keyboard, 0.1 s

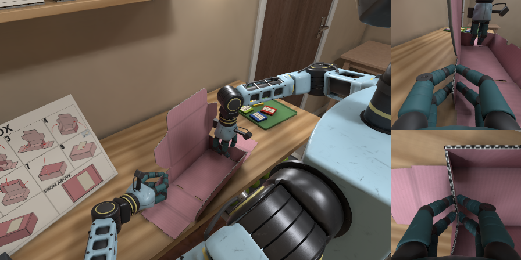R 110 628 685, 0 100 1, -59 0 -81, 0, tips 18 -6 131, 19 7 131, -19 7 131, -19 -6 131. L -99 614 532, 51 29 81, 85 0 -53, 0, tips 19 6 130, 19 -7 131, -19 -6 131, -19 7 130. Base. Camera 659, 0 61 79, 100 -1 0

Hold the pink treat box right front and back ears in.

R> f3 L> d1 s2 q1 thumb 0 5 2 index 0 -11 6 middle 0 -9 5 ring 0 9 5
